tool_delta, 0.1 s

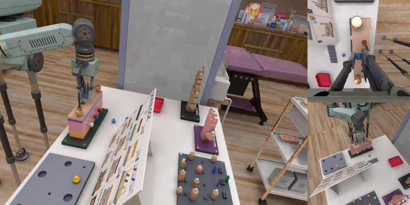R -204 443 701, 0 100 0, -99 0 14, 17. Camera 622, 8 53 84, 99 -14 0

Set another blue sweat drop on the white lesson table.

R496463513500500500496
